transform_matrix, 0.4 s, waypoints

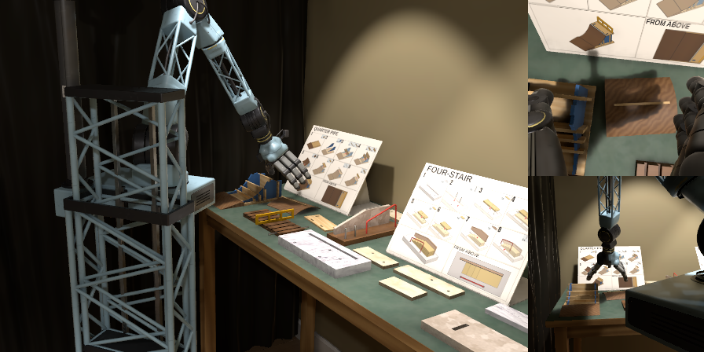R 693 -156 961, 44 -31 -85, -54 -84 2, 152, tips 0 -100 172, 30 101 172, 0 100 172, -30 101 172. Camera -1328 -897 1505, 90 37 -25, 38 -92 1
matrix: 0.717 -0.543 0.437 0.693 -0.449 -0.840 -0.306 -0.156 0.533 0.023 -0.846 0.961; gripper: 0.152; thumb: 0.000 -0.100 0.172; index: 0.030 0.101 0.172; middle: 0.000 0.100 0.172; ring: -0.030 0.101 0.172

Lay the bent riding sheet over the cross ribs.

matrix: 0.703 -0.512 0.494 0.654 -0.402 -0.859 -0.317 -0.208 0.587 0.024 -0.809 0.943; thumb: 0.000 -0.099 0.172; index: 0.030 0.098 0.173; middle: 0.000 0.100 0.173; ring: -0.030 0.100 0.173
